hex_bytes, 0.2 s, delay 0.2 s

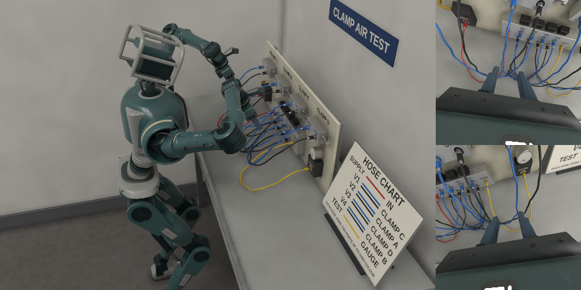R 123 936 1469, 48 87 12, 23 1 -97, 40. L 49 931 1811, 49 86 13, 22 2 -98, 40. Base. Camera 1228, -2 58 82, 100 4 0

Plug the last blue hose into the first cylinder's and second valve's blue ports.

800800800800800800A29800800800800800800A23800800800
